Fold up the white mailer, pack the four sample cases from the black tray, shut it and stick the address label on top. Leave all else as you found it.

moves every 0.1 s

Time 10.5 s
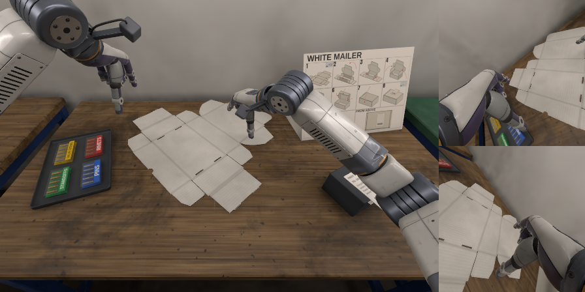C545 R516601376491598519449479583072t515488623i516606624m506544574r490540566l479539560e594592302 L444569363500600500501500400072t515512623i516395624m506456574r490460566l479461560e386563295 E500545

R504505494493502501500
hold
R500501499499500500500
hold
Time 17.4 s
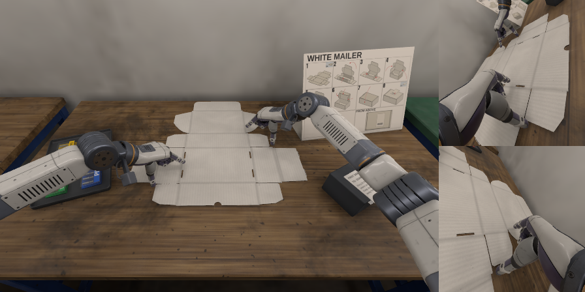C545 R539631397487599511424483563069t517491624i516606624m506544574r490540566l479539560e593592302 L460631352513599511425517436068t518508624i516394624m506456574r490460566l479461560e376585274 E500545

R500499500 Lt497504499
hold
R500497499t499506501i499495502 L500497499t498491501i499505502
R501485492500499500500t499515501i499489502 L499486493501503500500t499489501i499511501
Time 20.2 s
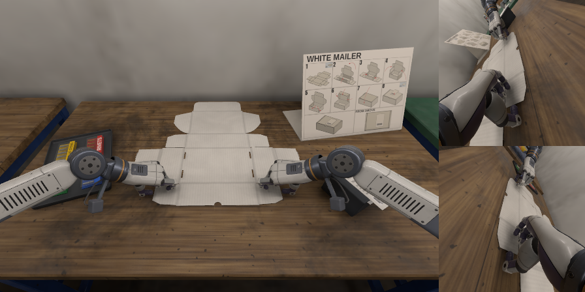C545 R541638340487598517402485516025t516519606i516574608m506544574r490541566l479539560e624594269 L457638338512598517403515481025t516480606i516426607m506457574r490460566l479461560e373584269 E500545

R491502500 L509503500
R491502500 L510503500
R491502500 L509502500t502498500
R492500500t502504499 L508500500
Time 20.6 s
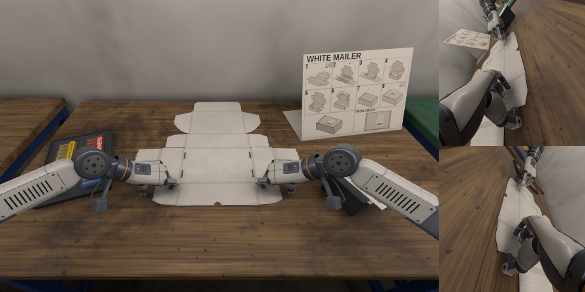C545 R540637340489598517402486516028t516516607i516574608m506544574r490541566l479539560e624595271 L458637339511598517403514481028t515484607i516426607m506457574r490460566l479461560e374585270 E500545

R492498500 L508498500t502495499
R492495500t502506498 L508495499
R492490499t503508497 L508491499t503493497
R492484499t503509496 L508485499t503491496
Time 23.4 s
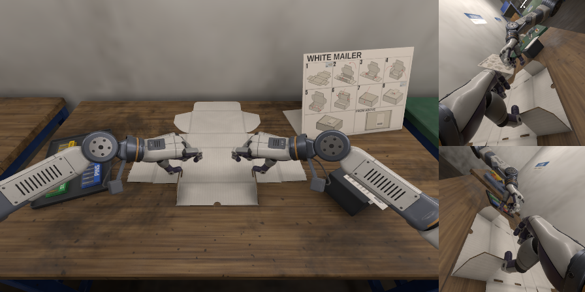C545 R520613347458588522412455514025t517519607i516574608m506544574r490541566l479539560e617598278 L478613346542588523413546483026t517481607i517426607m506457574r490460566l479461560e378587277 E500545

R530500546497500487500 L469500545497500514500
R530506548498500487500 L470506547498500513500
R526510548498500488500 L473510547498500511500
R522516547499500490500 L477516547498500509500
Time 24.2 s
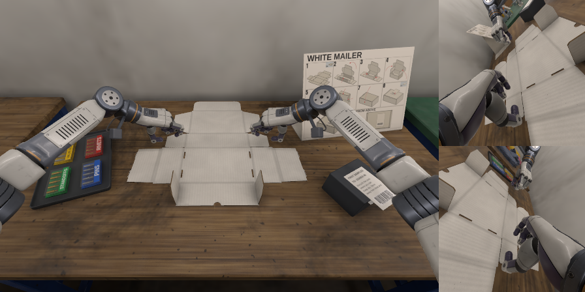C545 R539625385483597517403480516025t517519607i516574608m506544574r490541566l479539560e598590300 L457625383516597517404520482025t517481607i517426607m506457574r490460566l479461560e397583298 E500545

R510524537500500495500 L489524536500500504500
R505512519 L495513519500500503500
L498503505
hold
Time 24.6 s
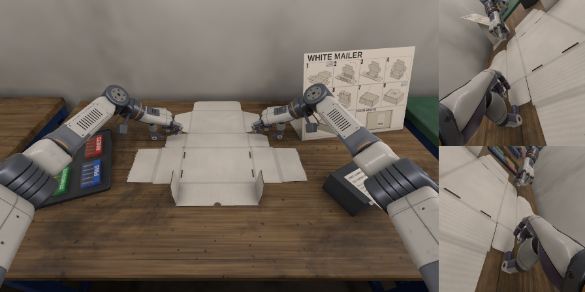C545 R542631394487598516402484515025t517519607i516574608m506544574r490541566l479539560e589587307 L454631393513598516403516481025t517481607i517426607m506457574r490460566l479461560e407583305 E500545

R500500499
hold
hold
R500501501 L501500500
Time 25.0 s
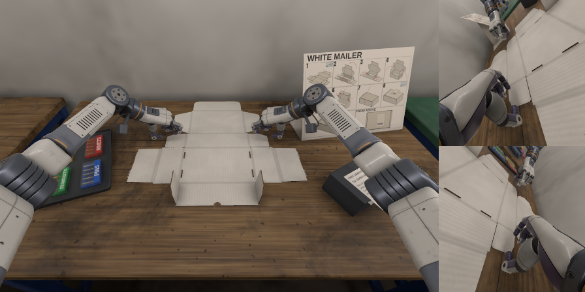C545 R542631394487598517402485516025t517519607i516574608m506544574r490541566l479539560e589587307 L454631393512598516403515481025t517481607i517426607m506457574r490460566l479461560e407583305 E500545

L501500500
hold
hold
hold
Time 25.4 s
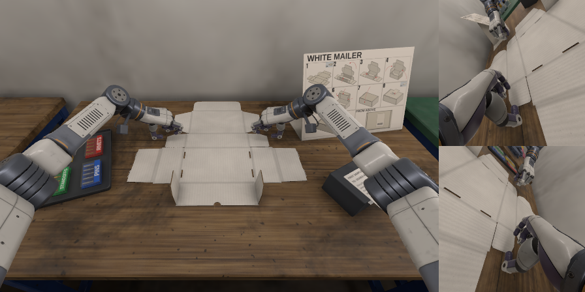C545 R542631395487598517402484516025t517519607i516574608m506544574r490541566l479539560e589587307 L454631393512598517403515481025t517481607i517426607m506457574r490460566l479461560e407583305 E500545

L500500500
R500502500 L500502500
R499510499 L500510500
R499518499 L499518500
R499518499 L499518500
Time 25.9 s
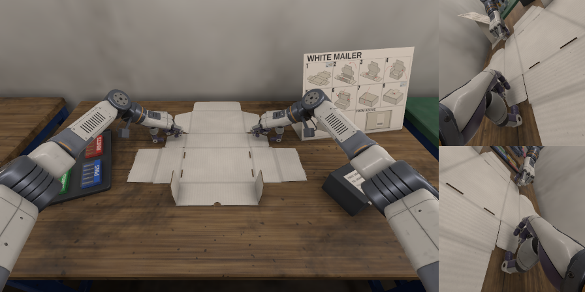C545 R542636394487598516402485516025t517519607i516574608m506544574r490541566l479539560e588589307 L454636393512598516403516481025t517481607i517426607m506457574r490460566l479461560e408585305 E500545

R499512501 L500512500
R496506500 L503506500
R493504500 L507504500
R491504500 L509504501
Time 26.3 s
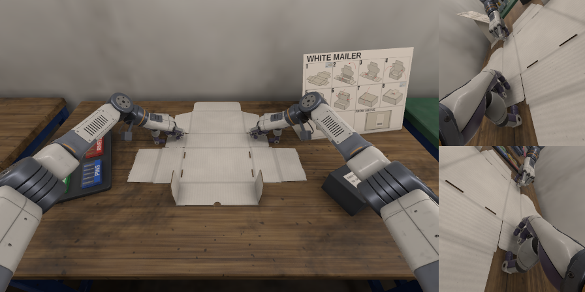C545 R540637395487598517402485516025t516519606i516574608m506544574r490541566l479539560e586590308 L456638394512598517403515481025t516481606i517426607m506457574r490460566l479461560e410586306 E500545

R491504500 L510504501
R491504500t500501500 L509504500
R490504500 L510504500t501499500
R491502500t501503499 L510502500
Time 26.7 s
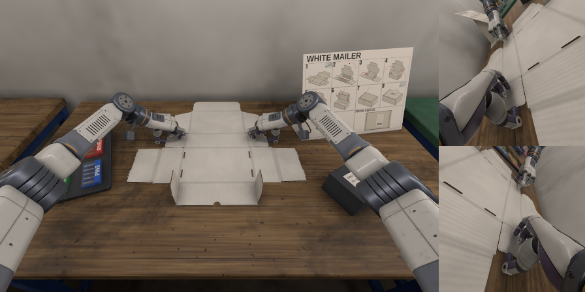C545 R539637395488598517402485516027t515517607i516574608m506544574r490541566l479539560e586590308 L457637394511598517403515481027t515483607i517426607m506457574r490460566l479461560e410586306 E500545

R491500500e501498501 L509500501
R491497501t502505498 L509498500t502496499
R491494501 L510494500t502495498
R490488500t503507497 L510488500t502494497
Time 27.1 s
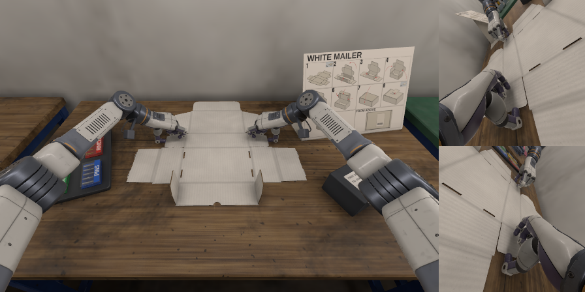C545 R539636394488598517402486516028t516515608i516574608m506544574r490541566l479539560e586588307 L457636393511598516403514481030t516485609i517426607m506457574r490460566l479461560e410585305 E500545

R490482499500500501500 L510482500t503492496e497491502
R487478499500500499500t502508496 L513479499500501501500t503491496
R484479499499500498500t502509495 L516480499499501502500t503491495
R479481499499500497500 L521482499499500502500t503491495
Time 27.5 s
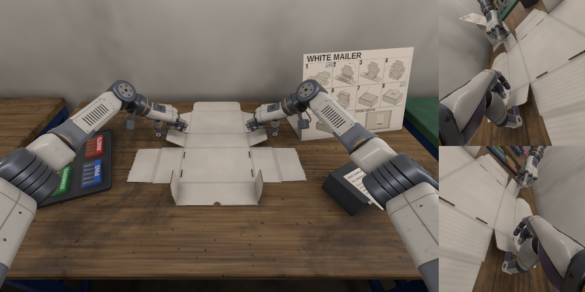C545 R536627395491598517402488516024t516520605i516574608m506544574r490541566l479539560e588585309 L460627394509598516402512482025t517481606i517426607m506457574r490460566l479461560e409581307 E500545

R475484499499500499500t503507496 L525485499
R472488500500500505500 L528488499500500496500
R472491500501500511500t503501500 L529491500501500490500t503499500
R474493499502500515500t503498501 L527493500502500485500t503502501
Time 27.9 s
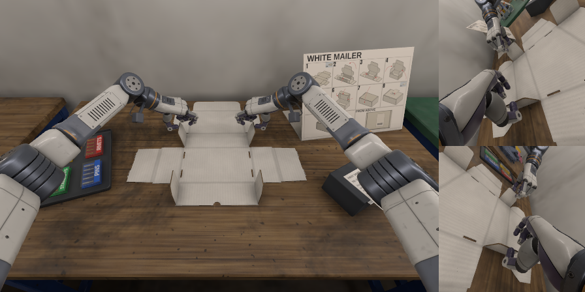C545 R527621394485597517403482516018t518526602i516574608m506544574r490541566l479539560e585584310 L469621394514597517403517482019t518474602i517426607m506457574r490460566l479461560e410580308 E500545

R475495499503500517500t502497502 L525495499503500483500t502503502
R477498499503500518500t501496502 L522499499503500482500t501504503
R479501499503500517500t501496502 L520501500504500482500t500504503
R482504499503500517500t500496502 L519505500503500483500t499504502
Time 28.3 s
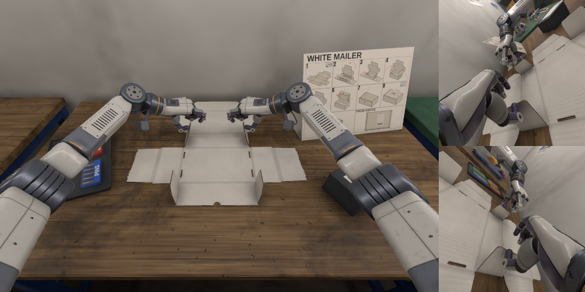C545 R516619394461589521411457514022t519521605i516574608m506544574r490541566l479539560e583591308 L480619394540589522412544483023t519478605i517426607m506457574r490460566l479461560e413587306 E500545

R483508500503500517500t500497502 L517508500503500483500t498504502
R485512500502500516500t500497502 L515512500503500484500
R487515500502501514500 L513515500503499486500t499502501
R491519500502500511500 L508519500502499489500t499502501e512515496
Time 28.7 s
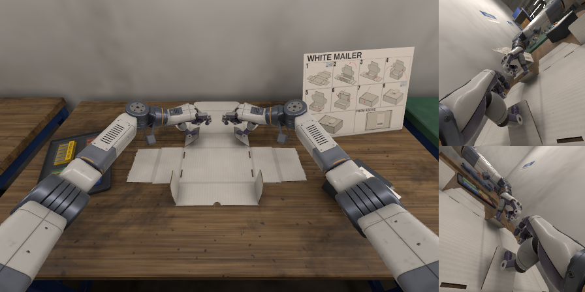C545 R510623394444580523421441513025t519519607i516574608m506544574r490541566l479539560e577599305 L486623394555579525421560485025t518481607i517426607m506457574r490460566l479461560e418596303 E500545

R495522499501500508500t500499500 L505522499502500492500
R497518500501500505500 L503518500
R499507500500500501500t499500500 L502507500500500500500t501500500
R505483499499500493500e516491502 L495483499498500507500
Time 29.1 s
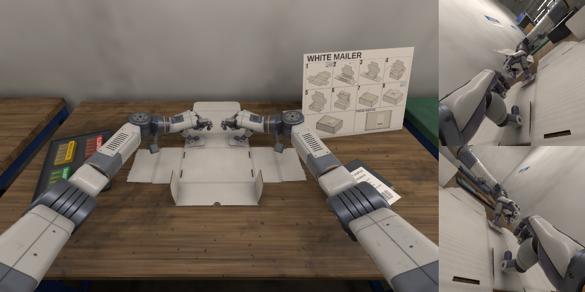C545 R509628394439576524425435513025t519519607i516574608m506544574r490541566l479539560e573602304 L487628393560576526425564486026t517482607i517426607m506457574r490460566l479461560e421599303 E500545

R513464497498500485500 L487463497497500514500
R524456493498500482500t499500500 L476456493497500518500t500499499
R531465487497500482500t498501500 L469465486497500518500t499499499
R539481483497500483500 L461482482497500516500
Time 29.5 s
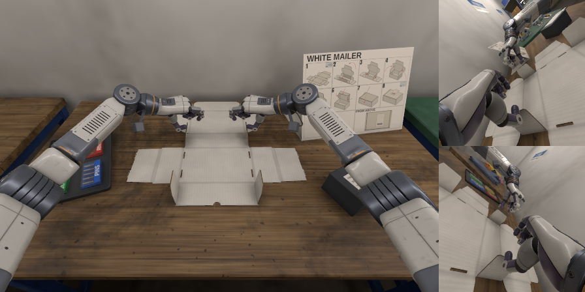C545 R520614390460589522411456514025t517519607i516574608m506544574r490541566l479539560e587593305 L476614390540589522412544483025t517481606i517426607m506457574r490460566l479461560e408589303 E500545

R545496480497500485500 L456496479497500514500e462481486
R548504478497500487500 L453504477497500514500t499500500
R548507476497499488500e536491482 L452505476497501513500
R547510476496498489500 L453510475496502511500
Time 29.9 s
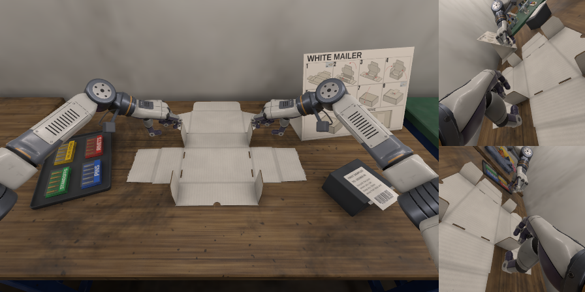C545 R540615381477596518405474515025t516519607i516574608m506544574r490541566l479539560e602589299 L456615380522596519405526482025t516481606i517426607m506457574r490460566l479461560e393582296 E500545

R545514477495497490500 L455515476495504509500
R542521477494494493500 L458522476494506507500
R540527476493492496500 L461526476492508504500
R538531476492491498500 L463531476491509502500
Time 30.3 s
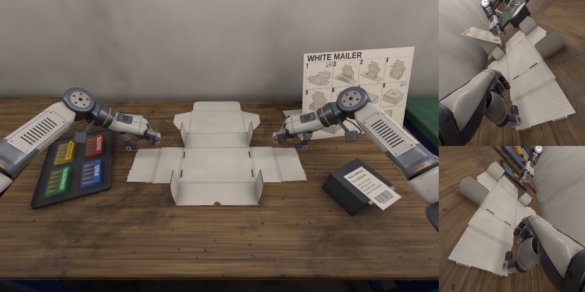C545 R557624371485598509402484509025t516519607i516574608m506544574r490541566l479539560e611589292 L439624369515598508402516489025t516481606i517426607m506457574r490460566l479461560e385582289 E500545

R534531478491490499500 L466531477491510500500
R522520486494493500500 L479521485
R508508495 L492507495
hold
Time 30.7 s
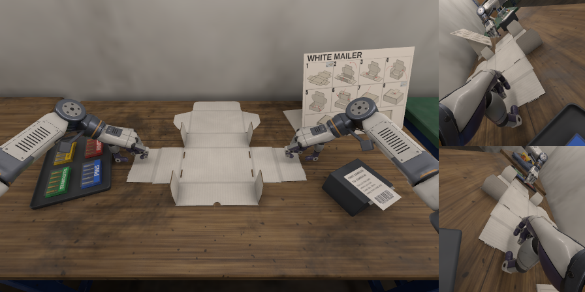C545 R565631365484599501401484502025t516519607i516574608m506544574r490541566l479539560e613590289 L432631364516599501401516495025t516481606i517426607m506457574r490460566l479461560e384584286 E500545

hold
hold
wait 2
R500499500
hold
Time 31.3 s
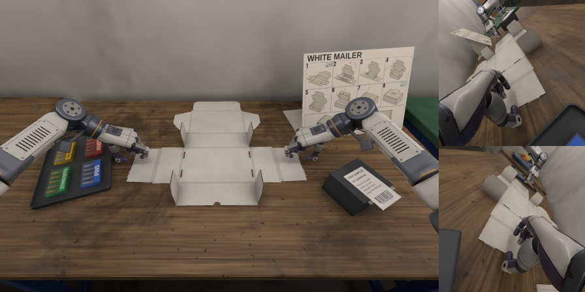C545 R565631366484599501401484502025t516519607i516574608m506544574r490541566l479539560e612590289 L432631364516599501401516495025t516481606i517426607m506457574r490460566l479461560e384584287 E500545

hold
hold
R499510500 L500510500e501500501
R498519500 L500519500
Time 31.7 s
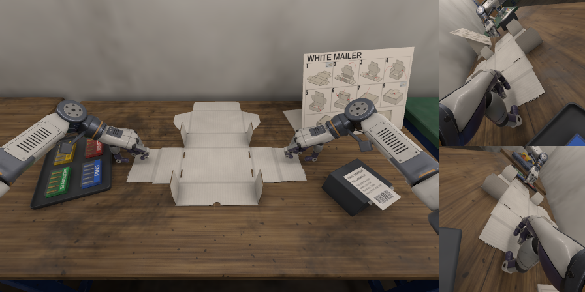C545 R565634366484599501401484502025t516519607i516574608m506544574r490541566l479539560e612590290 L432634364516599501401516495025t516481606i517426607m506457574r490460566l479461560e385584287 E500545

R498519500 L499519500
R499512500 L500512500
R497506499 L503505500
R494503499 L507503499t501500500
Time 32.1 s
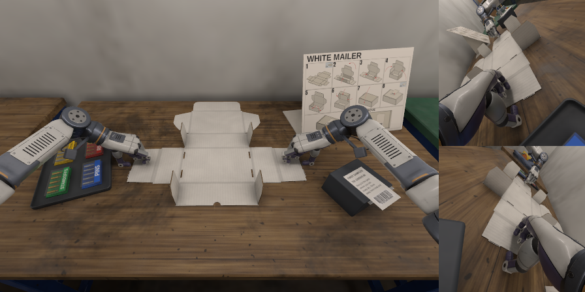C545 R564638366484599501401484502024t516519606i516574608m506544574r490541566l479539560e611592290 L432638364516599501401516495025t516481606i517426607m506457574r490460566l479461560e386586287 E500545

R491502500 L509503500
R491502501t501500500 L509503501499501500500
R491502500 L509503500
R489503500 L510503500t501499500
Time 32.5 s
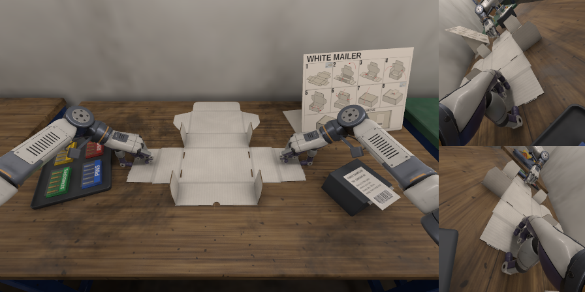C545 R562637366485599502401485503027t516517607i516574608m506544574r490541566l479539560e610593290 L434637364515599501401515495028t517483607i517426607m506457574r490460566l479461560e386586288 E500545

R490502500 L510502500t501497500
R491501500t501504499 L509501500t501496499
R491500500t501505498 L508500499t501494498
R492498500t501506497 L508499499t500493498
